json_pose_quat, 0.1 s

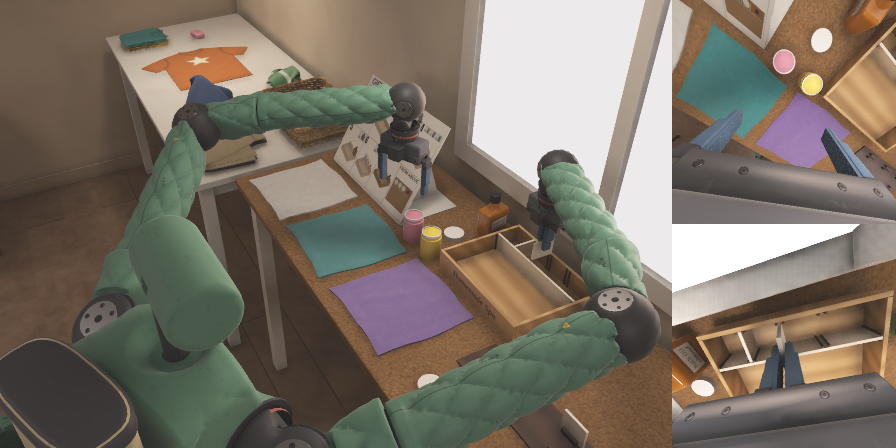R 940 -233 99, 0 0 -100, -44 -90 0, 5. L 797 82 230, 0 0 -100, 0 -100 0, 110. Base. Camera -282 -662 1057, 60 54 -59, 65 -76 -4
{"right": {"position": [0.940, -0.233, 0.099], "rotation": [0.001, 0.974, -0.227, 0.002], "gripper": 0.005}, "left": {"position": [0.797, 0.082, 0.230], "rotation": [0.001, -1.000, 0.000, 0.001], "gripper": 0.110}, "base": [0.000, 0.000, 0.000]}

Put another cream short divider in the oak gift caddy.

{"right": {"position": [0.941, -0.233, 0.096], "gripper": 0.000}}
